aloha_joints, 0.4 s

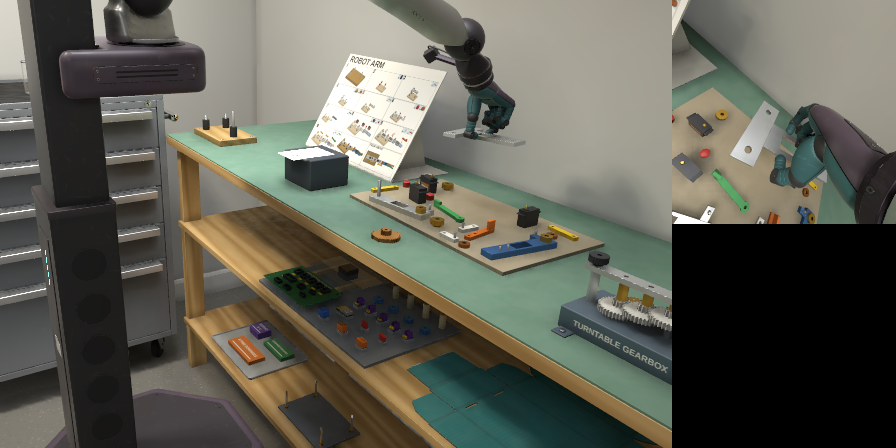R joints 58 76 51 64 -38 28 -29, 663 -304 1011, 0 0 -100, 99 12 0, 22, tips 17 21 107, 17 71 108, 6 45 63, -10 43 56, -22 42 50. Torso joints 877. Base. Camera -315 -1199 1301, 53 77 -36, 83 -55 4
[1.018, 1.332, 0.883, 1.109, -0.668, 0.493, -0.497, 0.23, 0.017, 0.021, 0.107, 0.017, 0.071, 0.108, 0.006, 0.045, 0.063, -0.010, 0.043, 0.056, -0.022, 0.042, 0.050, 0.877, 0.000, 0.000, 0.000]

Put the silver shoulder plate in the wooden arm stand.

[1.032, 1.063, 0.731, 1.559, -0.657, 0.233, -0.261, 0.07, 0.018, 0.036, 0.102, 0.019, 0.057, 0.102, 0.006, 0.045, 0.063, -0.010, 0.043, 0.056, -0.021, 0.041, 0.051, 0.877, 0.000, 0.000, 0.000]
